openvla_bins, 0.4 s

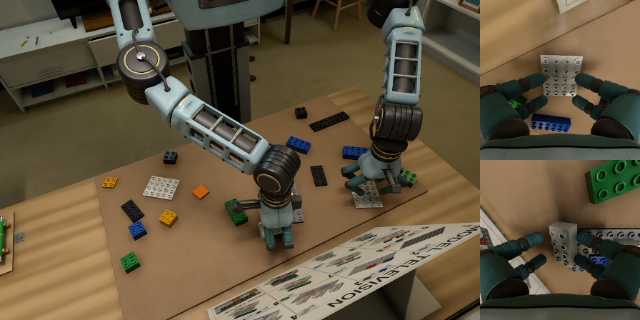R 78 161 728, 6 65 76, -10 -75 65, 41, tips 19 -29 113, 19 28 113, -19 28 112, -19 -28 113. L 312 72 775, 5 65 76, -100 5 2, 35, tips 19 26 110, 19 -26 110, -19 -26 110, -19 26 110. Base. Camera 682, -5 -66 -75

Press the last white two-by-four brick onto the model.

128 124 132 131 119 120 80 128 130 127 128 124 127 128 124 127 128 132 127 128 128 128 128 128 128 81 128 128 128 128 128 128 128 128 128 128 128 128 128 128 128
